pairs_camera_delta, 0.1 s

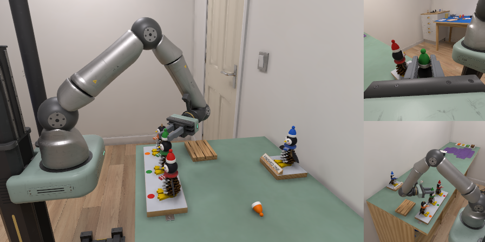R -52 51 814, -57 40 -72, -81 -20 55, 26. Base. Camera 485, 0 -94 -35

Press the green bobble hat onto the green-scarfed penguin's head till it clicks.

position x=+0 y=+1 z=+1 rotation rx=+0.1 ry=+0.0 rz=+0.0 grip=-26 | base forward=+0 left=+0 turn_left=+0.0
